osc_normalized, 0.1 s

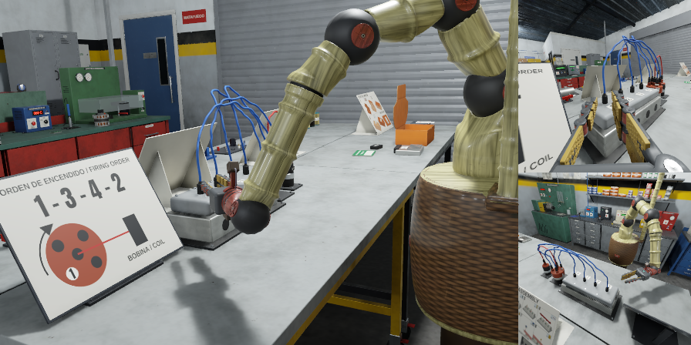R 657 242 183, 81 -59 1, -59 -81 -1, 30. Base. Camera -94 1177 480, 53 -82 -22, -84 -54 -4

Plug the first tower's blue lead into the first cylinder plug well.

done
